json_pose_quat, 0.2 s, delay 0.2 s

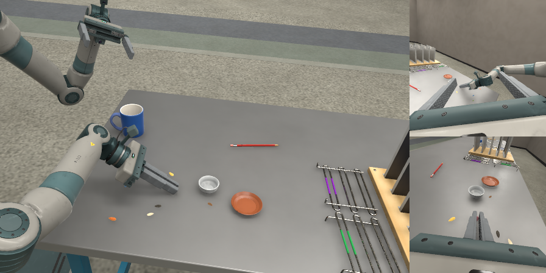R 688 -96 17, 80 -2 -60, -2 -100 0, 7. L 471 208 303, 37 -93 -9, -84 -37 38, 128. Camera 736 -791 703, 4 81 -58, 100 -1 6
{"right": {"position": [0.688, -0.096, 0.017], "rotation": [0.004, 0.894, -0.008, 0.447], "gripper": 0.007}, "left": {"position": [0.471, 0.208, 0.303], "rotation": [0.481, 0.680, -0.286, 0.473], "gripper": 0.128}}

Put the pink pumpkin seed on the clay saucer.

{"right": {"position": [0.722, -0.105, 0.049], "rotation": [-0.002, 0.895, 0.005, 0.446], "gripper": 0.005}}
